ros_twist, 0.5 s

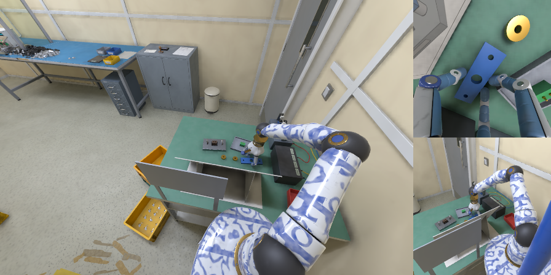R 552 -5 15, 0 0 -100, 99 15 0, 38, tips 0 -41 147, 14 15 143, -14 15 143. Base. Head 11 49. Camera 17 167 767, 65 13 -75, 20 -98 0

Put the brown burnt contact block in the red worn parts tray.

twist: {linear: {x: -0.001, y: 0.000, z: 0.025}, angular: {x: 0.00, y: 0.00, z: 0.00}}
gripper: {position: 0.073}
thumb: {thumb_x: 0.000, thumb_y: -0.006, thumb_z: 0.000}
index: {index_x: 0.030, index_y: 0.007, index_z: 0.006}
middle: {middle_x: -0.029, middle_y: 0.008, middle_z: 0.004}
cmd_vel: {linear: {x: 0.000, y: 0.000}, angular: {z: 0.000}}
head: {pan: 0.00, tilt: 0.00}
